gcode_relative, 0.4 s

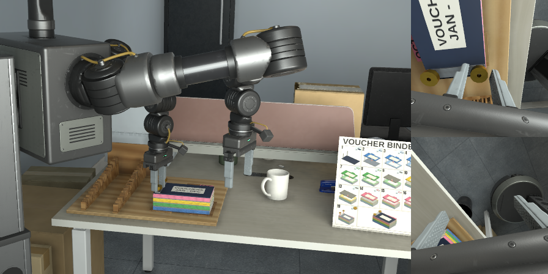R 432 -330 995, 0 0 -100, -96 -29 0, 110. L 474 58 847, 0 0 -100, -95 -31 1, 36. Base. Camera -626 -1259 1489, 68 68 -27, 71 -70 3

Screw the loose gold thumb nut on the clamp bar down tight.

T2 G91 G1 X-0.6 Y0.3 Z-0.1 A0.3 B-0.3 C44.4 S36.0
